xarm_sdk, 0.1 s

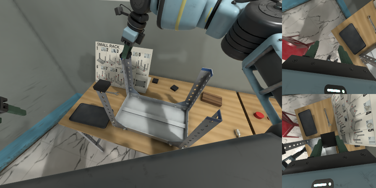R 614 -27 334, 19 35 -92, 88 -47 0, 43. L 405 420 242, 33 8 -94, 26 -97 1, 63. Base. Head -10 49. Camera 141 -14 576, 65 -11 -75, -17 -99 0
right.set_servo_cartesian([614.3, -26.5, 334.0, -180.0, -23.4, 61.8])
right.set_gripper_position(335)
left.set_servo_cartesian([405.1, 420.4, 242.0, 179.4, -20.1, 15.1])
left.set_gripper_position(489)
base.move(0.0, 0.0, 0.0)
head.move(-9.9, 48.7)

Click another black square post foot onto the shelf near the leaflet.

right.set_servo_cartesian([614.4, -26.7, 329.2, -180.0, -23.5, 61.7])
right.set_gripper_position(258)
left.set_servo_cartesian([405.1, 420.7, 241.8, 179.4, -20.1, 15.1])
base.move(-0.1, 0.3, 0.0)
head.move(-10.0, 48.7)
